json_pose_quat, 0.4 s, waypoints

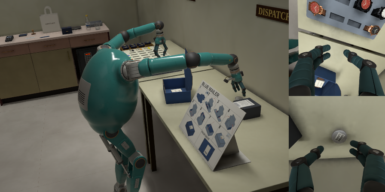R 670 -472 64, 27 -9 -96, 29 96 -1, 67, tips 0 -43 146, 12 41 147, -12 41 147. L 539 241 188, 0 -1 -100, 100 -2 0, 33, tips 0 26 145, 12 -24 147, -12 -24 146. Base. Camera -689 -1697 879, 43 80 -41, 86 -51 -9
{"right": {"position": [0.670, -0.472, 0.064], "rotation": [0.143, 0.146, 0.979, -0.026], "gripper": 0.067, "thumb": [0.000, -0.043, 0.146], "index": [0.012, 0.041, 0.147], "middle": [-0.012, 0.041, 0.147]}, "left": {"position": [0.539, 0.241, 0.188], "rotation": [0.000, 0.714, 0.700, -0.003], "gripper": 0.033, "thumb": [0.000, 0.026, 0.145], "index": [0.012, -0.024, 0.147], "middle": [-0.012, -0.024, 0.146]}, "base": [0.000, 0.000, 0.000]}

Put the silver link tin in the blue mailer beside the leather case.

{"right": {"position": [0.667, -0.465, 0.022], "rotation": [0.142, 0.145, 0.979, -0.029], "thumb": [0.000, -0.042, 0.146], "index": [0.012, 0.042, 0.147], "middle": [-0.012, 0.042, 0.147]}}
